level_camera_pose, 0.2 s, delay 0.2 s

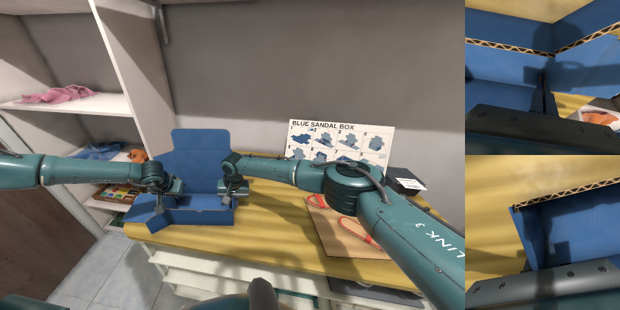R 3 516 391, 1 100 2, -100 0 2, 10. L -225 493 415, 3 92 38, -100 0 9, 2. Base. Head 9 35. Camera 541, 0 58 82, 100 0 0
R501629348501600502400500502010 L444623354503592538400500509002 B500500500 E500500

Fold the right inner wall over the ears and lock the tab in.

R500634348500600501400500502008 L443625354503593537400500508000
